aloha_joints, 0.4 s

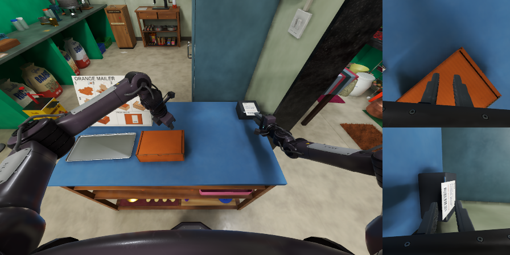R joints 70 55 -122 68 31 -6 7, 699 -380 894, 94 18 -30, 29 6 95, 28. L joints 71 31 -70 79 -79 -18 88, 590 108 946, 21 -18 -96, -68 -73 -1, 23. Torso joints 772. Base. Head 0 50. Camera 134 -2 1478, 64 0 -77, 0 -100 0
[1.244, 0.539, -1.226, 1.379, -1.387, -0.321, 1.538, 0.21, 1.213, 0.952, -2.121, 1.178, 0.547, -0.108, 0.127, 0.25, 0.772, 0.000, 0.000, 0.000, -0.002, 0.872]

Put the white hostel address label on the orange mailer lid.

[1.243, 0.540, -1.226, 1.381, -1.387, -0.322, 1.539, 0.21, 1.066, 0.779, -2.051, 0.873, 0.664, -0.052, 0.208, 0.20, 0.772, 0.000, 0.000, 0.000, -0.001, 0.872]
